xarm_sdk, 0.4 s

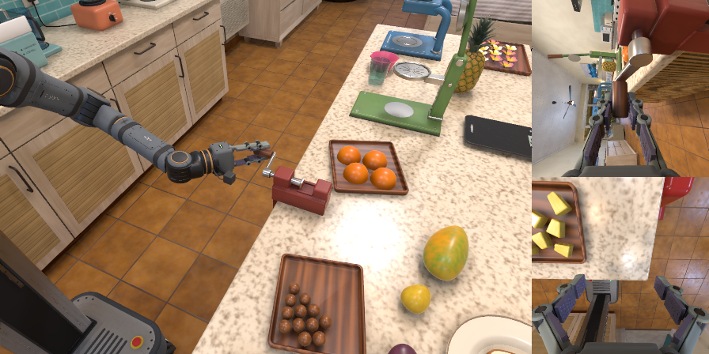R 640 -216 105, 0 0 -100, 0 -100 0, 106. L 486 553 75, 65 75 -13, 0 -17 -99, 23. Camera 782 -64 651, -30 65 -70, 91 41 -1
right.set_servo_cartesian([640.1, -215.5, 105.3, 179.9, 0.1, 0.0])
right.set_gripper_position(849)
left.set_servo_cartesian([486.0, 553.4, 75.4, -97.4, -6.4, -40.0])
left.set_gripper_position(183)

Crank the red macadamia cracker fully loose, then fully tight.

right.set_servo_cartesian([640.9, -215.7, 105.0, 179.9, 0.1, 0.0])
left.set_servo_cartesian([486.2, 521.3, 9.3, -97.5, -6.0, -39.7])
left.set_gripper_position(149)
